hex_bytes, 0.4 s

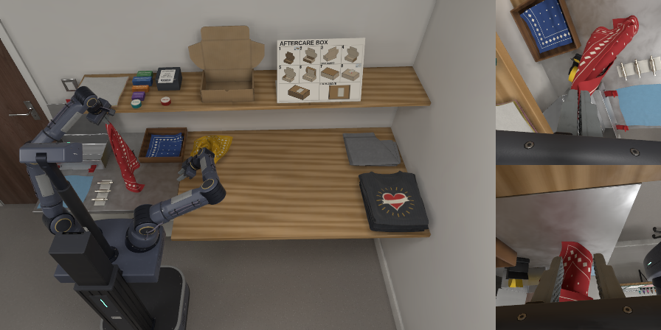R -411 1501 1246, -71 70 1, -1 0 -100, 34. L -694 1129 1279, 0 93 37, -44 33 -83, 2. Base. Camera 2449, -2 75 66, 100 3 0

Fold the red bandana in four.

7FE8057FF800800800AFF77B6EE872800800800FF66BD8017FA
